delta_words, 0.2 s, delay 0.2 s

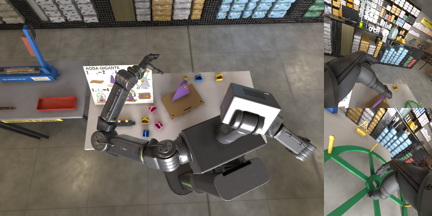R 571 1181 450, 2 100 6, 27 -6 96, 42, tips 12 6 104, 18 60 105, 7 61 105, -9 35 47, -18 34 43. L -7 723 503, 87 47 17, 19 0 -98, 81, tips 13 10 103, 18 -89 104, 3 -89 105, -11 -90 102, -24 -88 86. Base. Camera 1228, 1 93 36, 100 -1 0

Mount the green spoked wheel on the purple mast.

R left 77 up 39 away 14 tipaway 12 ccw 7 tipright 4 close 15t502524496i500488497m498486495r500500500l500500500 L right 0 B500500500
